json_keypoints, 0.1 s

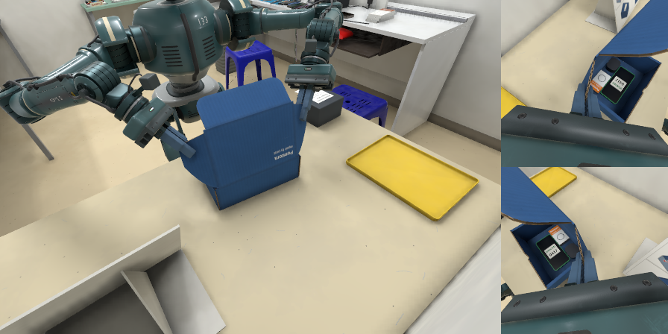R 570 -156 179, 47 55 -69, 84 -53 15, 3. L 578 127 171, 45 -56 -69, -85 -50 -16, 3. Base. Camera 1021 -218 518, -67 30 -68, 46 89 -7
{"right": {"points": [514.0, -221.7, 261.8, 561.0, -150.0, 177.1, 579.9, -161.8, 180.6]}, "left": {"points": [523.4, 194.2, 254.2, 568.2, 121.3, 169.3, 587.5, 132.6, 172.8]}, "base": [0.0, 0.0, 0.000]}

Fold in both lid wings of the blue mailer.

{"right": {"points": [491.4, -201.7, 257.1, 553.1, -139.4, 174.4, 569.1, -156.0, 177.0]}, "left": {"points": [499.9, 173.9, 248.4, 560.3, 110.6, 165.5, 576.6, 126.9, 168.2]}}
